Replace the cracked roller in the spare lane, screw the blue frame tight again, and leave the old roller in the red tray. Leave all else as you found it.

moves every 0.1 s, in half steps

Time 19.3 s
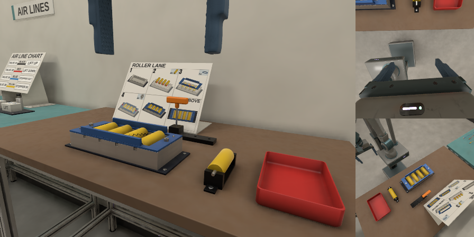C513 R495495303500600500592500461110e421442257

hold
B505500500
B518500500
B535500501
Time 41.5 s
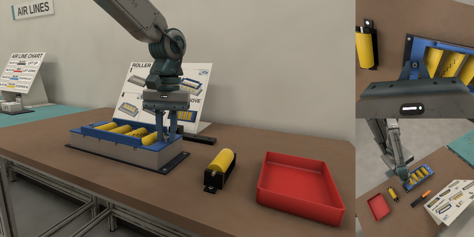C513 R494544377500600500402500519023e436445326

R500498500500474500477
R500500500500426500500
R500500500500386500500
R500500500500372500500
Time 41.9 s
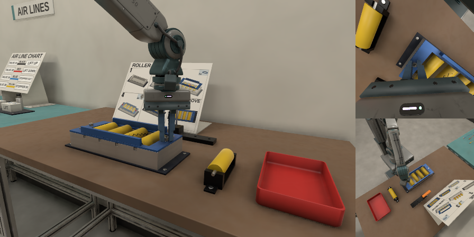C513 R494544377500600500406500466011e437445325

R500500500500370500500
R500500500500370502500
R500500500500370502500
R500500500500370500500
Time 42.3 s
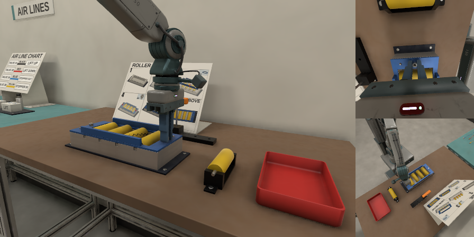C513 R494544377500600500468500405011e439445323

R500500500500370500500
R500500500500370500500
R500500500500370502500
R500500500500370500500
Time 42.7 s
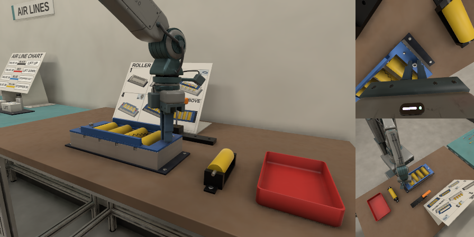C513 R494544377500600500554500416011e440444322

R500500500500370500500
R500500500500370500500
R500500498498370500500
R500500498500370500500
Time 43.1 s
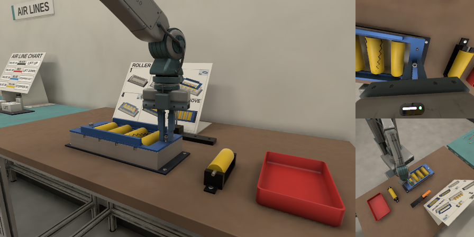C513 R494544377500600500599500489011e442444321

R500500498500370500500
R500500498500370500500
R500500498500370500500
R502500498500370500500
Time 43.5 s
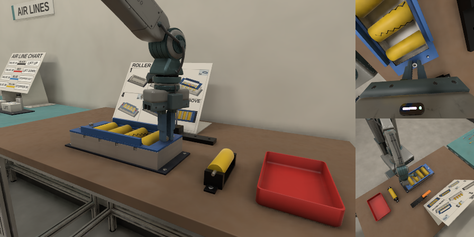C513 R494544377500600500570500571011e443444320

R502500498500370500500
R502500498500370500500
R502500500500370500500
R502500500500370500500
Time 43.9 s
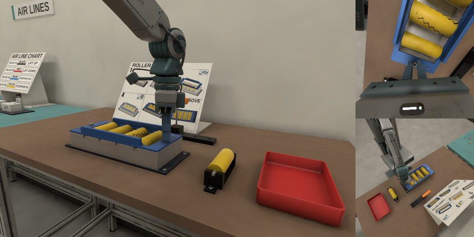C513 R494544377500600500489500599011e444444319

R502500500500396500500
R502500500500444500500
hold
hold
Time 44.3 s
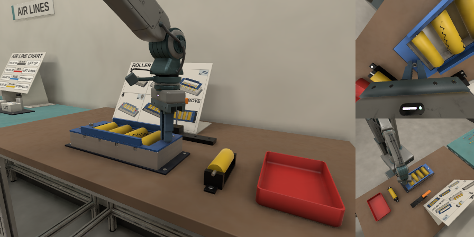C513 R494544377500600500454500589011e445444318

hold
R502502498500550498515
R502502498500600498511
R500500500500628500500
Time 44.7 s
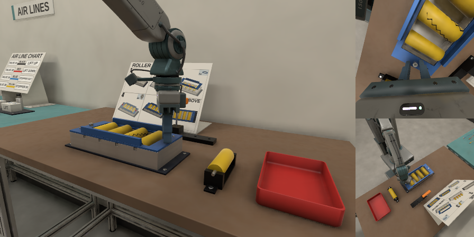C513 R495544377500600500495500600022e444444318

R498500502500630500500
R500500500500630500500e489500511
R500500500498630500500
R500500502500630500500
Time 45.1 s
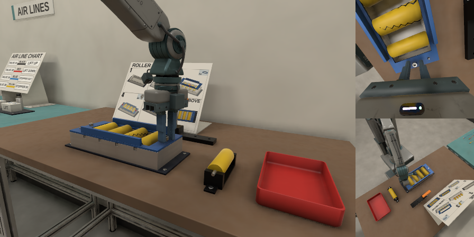C513 R494544377500600500575500567022e442444320

R500500500500630500500
R500500498500630500500
R498500500500630500500
R500500500500630500500
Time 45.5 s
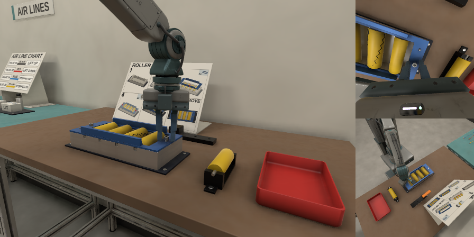C513 R494544377500600500599500483022e441444321

R500500500500632500500
R500500500500632500500
R500500500500630500500
R500500500500630500500
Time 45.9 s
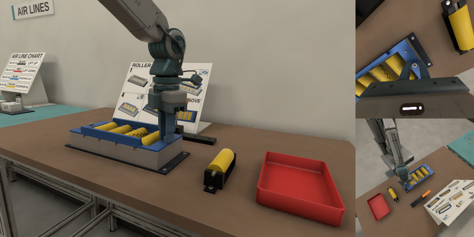C513 R494544377500600500548500412022e440444322

R500500500500630500500
R500500502500630500500
R500500500500630500500
R500500500500630500500
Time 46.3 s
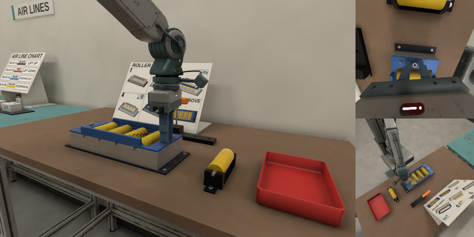C513 R494544377500600500462500408022e439444323

R500500500500630500500
R500500500500630500500
R500500500500630500500
R498500500500630498500
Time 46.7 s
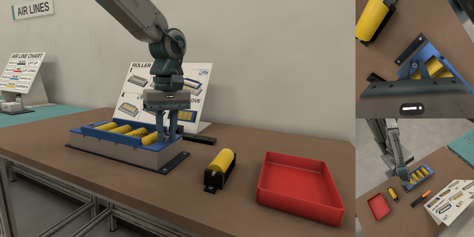C513 R494544377500600500404500472022e437445325

R500500500500622498500
R500500500500580500500
R500500500500534500500
hold
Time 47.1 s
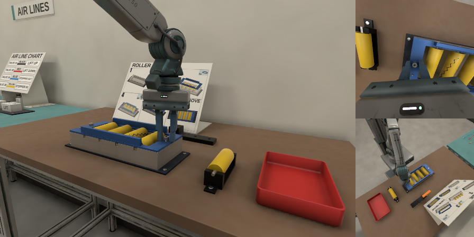C513 R494544377500600500402500519022e436445326

hold
hold
R502500500500450500477
R500500500500400500500
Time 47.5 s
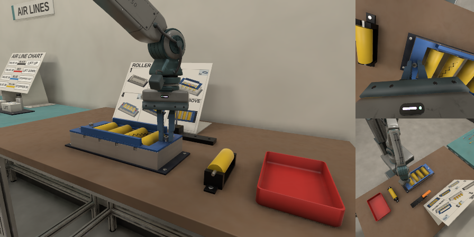C513 R494544377500600500400500498012e436445326

R500498500500372502500
R500498500500370502500
R500498500500370502500
R500498500500370500500
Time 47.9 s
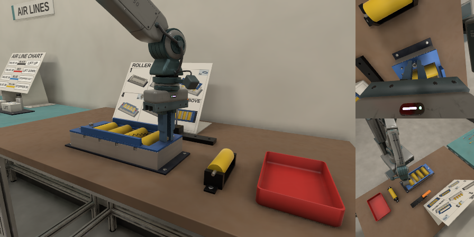C513 R494544377500600500438500421011e438445324

R500498500500370500500
R500498500500370500500
R500498500500370502500
R500498500500370502500
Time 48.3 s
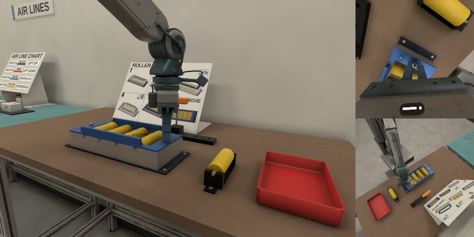C513 R494544377500600500523500403011e440444323

R500498500500370500500
R500498500500370500500
R500498500500370500500
R500498500500370500500
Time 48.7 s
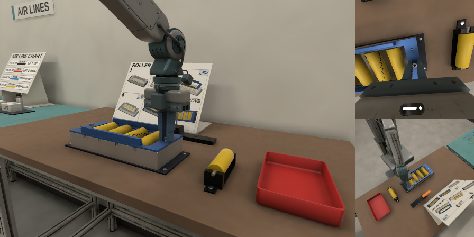C513 R494544377500600500590500457011e441444321

R500498500500370500500
R500498500500370500500
R500498500500370500500
R500498500500368500500
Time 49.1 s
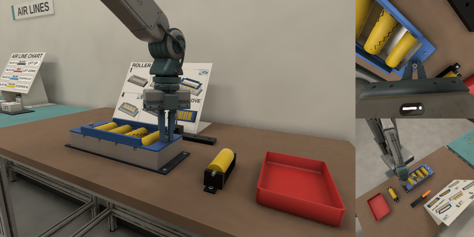C513 R494544377500600500590500544011e442444320

R500498500500368500500
R500498498500370500500
R500498498500370500500
R500500498500370502500
